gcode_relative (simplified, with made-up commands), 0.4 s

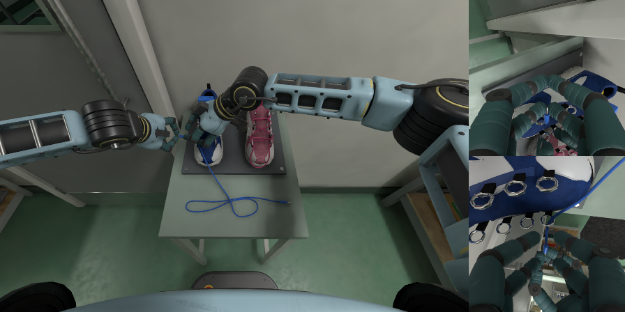R 500 112 954, 12 64 -76, -99 0 -15, 14, tips 19 -15 131, 19 15 131, -19 15 131, -19 -15 131. L 507 186 941, 58 -15 -80, 79 -15 60, 0, tips 19 7 131, 19 -6 131, -19 -8 131, -19 9 131. Base. Head 0 55. Camera 141 1 1371, 56 0 -83, 0 -100 0

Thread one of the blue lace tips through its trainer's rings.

T1 G91 G1 X3.4 Y-0.7 Z1.4 A-5.1 B4.2 C-1.5 S13.7
T2 G91 G1 X-2.2 Y0.7 Z24.5 A11.7 B-8.9 C-1.5 S0.2
